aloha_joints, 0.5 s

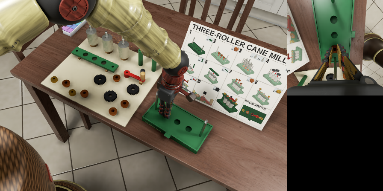R joints -4 41 25 78 0 35 -115, 674 45 61, 0 0 -100, -88 -48 0, 17. Torso joints 258. Camera 356 -373 898, 26 51 -82, 90 -44 1
[-0.068, 0.721, 0.442, 1.368, 0.006, 0.606, -2.012, 0.13, 0.258]

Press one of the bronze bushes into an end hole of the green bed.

[-0.068, 0.765, 0.448, 1.339, 0.006, 0.587, -2.012, 0.13, 0.258]
